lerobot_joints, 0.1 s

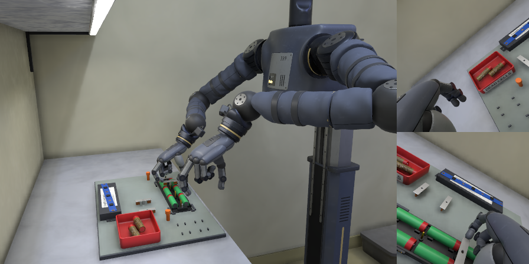R joints 43 41 -78 115 13 -67 84, 471 -101 44, 3 19 -98, 100 0 3, 28, tips 16 18 107, 16 77 108, 7 45 64, -10 41 57, -22 41 52. L joints 53 66 -72 130 34 -70 69, 462 224 154, 1 0 -100, -100 1 -1, 72, tips 15 -4 124, 23 -90 125, 6 -90 125, -10 -40 66, -21 -39 59. Torso joints 795. Base. Camera 716 955 477, -30 -92 -23, -95 31 -1
{"right_j1.pos": 42.5, "right_j2.pos": 41.1, "right_j3.pos": -78.3, "right_j4.pos": 115.0, "right_j5.pos": 13.4, "right_j6.pos": -67.2, "right_j7.pos": 83.8, "right_grip.pos": 29, "right_thumb_x.pos": 16.3, "right_thumb_y.pos": 17.7, "right_thumb_z.pos": 106.9, "right_index_x.pos": 16.2, "right_index_y.pos": 76.8, "right_index_z.pos": 107.6, "right_middle_x.pos": 6.6, "right_middle_y.pos": 44.8, "right_middle_z.pos": 64.0, "right_ring_x.pos": -10.3, "right_ring_y.pos": 41.2, "right_ring_z.pos": 57.4, "right_little_x.pos": -21.6, "right_little_y.pos": 41.4, "right_little_z.pos": 51.8, "left_j1.pos": 53.4, "left_j2.pos": 66.0, "left_j3.pos": -72.5, "left_j4.pos": 129.8, "left_j5.pos": 34.3, "left_j6.pos": -70.2, "left_j7.pos": 69.1, "left_grip.pos": 74, "left_thumb_x.pos": 15.1, "left_thumb_y.pos": -3.7, "left_thumb_z.pos": 124.3, "left_index_x.pos": 23.4, "left_index_y.pos": -90.1, "left_index_z.pos": 125.3, "left_middle_x.pos": 6.2, "left_middle_y.pos": -90.4, "left_middle_z.pos": 125.2, "left_ring_x.pos": -9.8, "left_ring_y.pos": -40.5, "left_ring_z.pos": 65.6, "left_little_x.pos": -21.2, "left_little_y.pos": -38.8, "left_little_z.pos": 59.3, "t1.pos": 794.6, "forward.pos": 0.0, "left.pos": 0.0, "turn_left.pos": 0.0}

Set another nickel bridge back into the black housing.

{"right_j1.pos": 42.0, "right_j2.pos": 41.0, "right_j3.pos": -78.4, "right_j4.pos": 114.4, "right_j5.pos": 12.8, "right_j6.pos": -66.5, "right_j7.pos": 83.9, "right_grip.pos": 13, "right_thumb_x.pos": 16.2, "right_thumb_y.pos": 21.6, "right_thumb_z.pos": 106.0, "right_index_x.pos": 17.0, "right_index_y.pos": 72.6, "right_index_z.pos": 106.2, "right_middle_x.pos": 6.6, "right_middle_y.pos": 44.9, "right_middle_z.pos": 64.0, "right_ring_x.pos": -10.0, "right_ring_y.pos": 41.1, "right_ring_z.pos": 57.6, "right_little_x.pos": -21.1, "right_little_y.pos": 41.0, "right_little_z.pos": 51.9, "left_j1.pos": 53.4, "left_j2.pos": 66.0, "left_j3.pos": -72.5, "left_j4.pos": 129.8, "left_j5.pos": 34.3, "left_j6.pos": -70.3, "left_j7.pos": 69.1, "left_grip.pos": 74, "left_thumb_x.pos": 15.0, "left_thumb_y.pos": -3.7, "left_thumb_z.pos": 124.2, "left_index_x.pos": 23.4, "left_index_y.pos": -90.7, "left_index_z.pos": 125.1, "left_middle_x.pos": 6.3, "left_middle_y.pos": -90.2, "left_middle_z.pos": 125.2, "left_ring_x.pos": -9.8, "left_ring_y.pos": -40.5, "left_ring_z.pos": 65.8, "left_little_x.pos": -20.9, "left_little_y.pos": -38.9, "left_little_z.pos": 59.3, "t1.pos": 794.6, "forward.pos": 0.0, "left.pos": 0.0, "turn_left.pos": 0.0}
